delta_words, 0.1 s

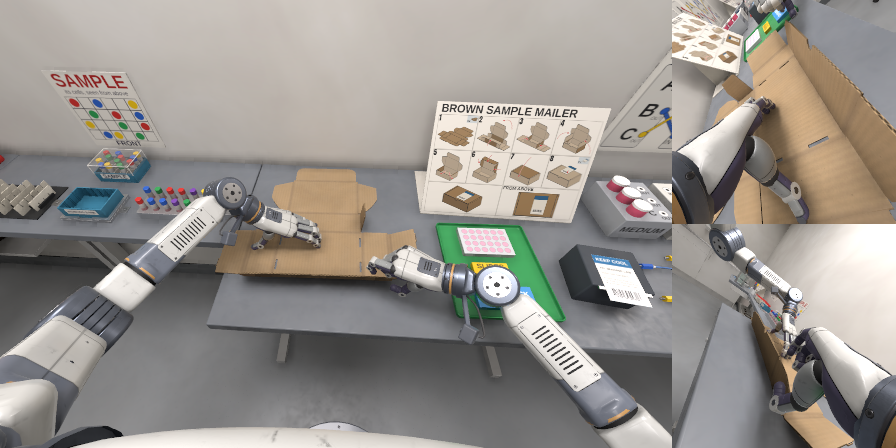R 97 559 306, -54 81 24, -74 -59 32, 29, tips 16 16 107, 16 77 107, 6 44 74, -10 40 66, -22 39 60. L -130 623 436, 2 100 2, -100 3 -5, 96, tips 15 36 106, 21 -130 107, 4 -130 109, -13 -131 104, -30 -124 85. Base. Head 3 50. Camera 620, 0 77 64, 100 0 0

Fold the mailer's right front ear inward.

R left 16 down 4 away 27 ccw 4 tipleft 2 close 1t500500500i500500500m500500500r500500500l501500500 L down 13 near 3 tipnear 1 cw 1 tipleft 1t500497503m503504504r500500500l500499499 B500500500
